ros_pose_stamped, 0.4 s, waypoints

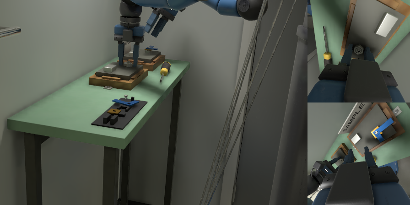R 391 -369 135, 45 16 -88, -59 -68 -43, 35. L 448 -168 57, 0 0 -100, 100 -1 0, 38. Base. Camera 275 1188 376, 5 -95 -32, -99 -8 6
right_pose: {position: {x: 0.3909, y: -0.3692, z: 0.1345}, orientation: {x: -0.898, y: 0.365, z: -0.186, w: 0.163}}
right_gripper: {position: 0.0350}
left_pose: {position: {x: 0.4481, y: -0.1679, z: 0.0568}, orientation: {x: 0.712, y: 0.702, z: 0.000, w: 0.001}}
left_gripper: {position: 0.0381}
base: {forward: 0.0000, left: 0.0000, turn_left: 0.000}

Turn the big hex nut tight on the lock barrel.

right_pose: {position: {x: 0.3904, y: -0.3693, z: 0.1351}, orientation: {x: -0.900, y: 0.362, z: -0.185, w: 0.158}}
left_pose: {position: {x: 0.4475, y: -0.1679, z: 0.0572}, orientation: {x: 0.710, y: 0.704, z: -0.001, w: 0.001}}
left_gripper: {position: 0.0181}
base: {forward: -0.0001, left: 0.0004, turn_left: 0.000}
